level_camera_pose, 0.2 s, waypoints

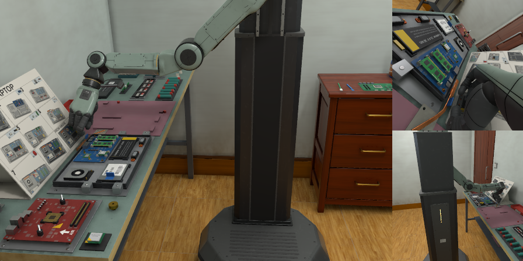R -430 586 1304, -27 96 4, -12 0 -99, 17, tips 22 31 128, 23 81 131, 8 52 90, -14 49 80. Base. Camera 618, -1 41 91, 100 4 0
R392647576473596504488500401017t500500500i500500500m500500500r500500500 B500500500

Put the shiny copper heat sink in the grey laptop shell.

R393650576473596504490501401017t500499500i500500499
